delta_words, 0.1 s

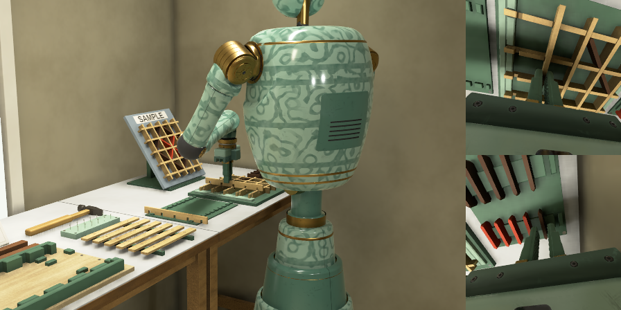R 216 523 2396, 0 100 -1, 50 0 86, 16. L -17 517 2131, 1 100 0, 51 0 86, 6. Base. Camera 569, 0 20 98, 100 0 0

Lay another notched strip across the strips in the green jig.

R right 0 L down 11 tipaway 0 close 6 B500500500
